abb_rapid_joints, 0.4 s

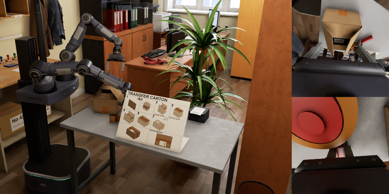R joints -7 85 -5 36 1 50 123, 700 -30 19, 16 30 -94, -88 47 0, 22. L joints 15 22 4 99 12 59 78, 464 211 257, 6 -53 -85, 100 10 0, 110. Torso joints 560. Base. Camera 1272 -1899 932, -23 90 -37, 97 26 2
T_ROB_R: MoveAbsJ [-7.3,85.1,-4.5,35.7,1.5,50.1,122.8], vmax, fine, tool0;
T_ROB_R: g_MoveTo 21.8;
T_ROB_L: MoveAbsJ [14.8,22.4,4.4,98.5,12.3,58.6,77.8], vmax, fine, tool0;
T_ROB_L: g_MoveTo 110.0;
Set_torso [560.5];
Set_base [0.0,0.0,0.0];

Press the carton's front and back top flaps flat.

T_ROB_R: MoveAbsJ [-8.3,80.2,-4.6,39.4,2.0,50.6,123.8], vmax, fine, tool0;
T_ROB_R: g_MoveTo 0.0;
T_ROB_L: MoveAbsJ [13.8,22.8,4.5,99.3,12.3,57.2,78.7], vmax, fine, tool0;
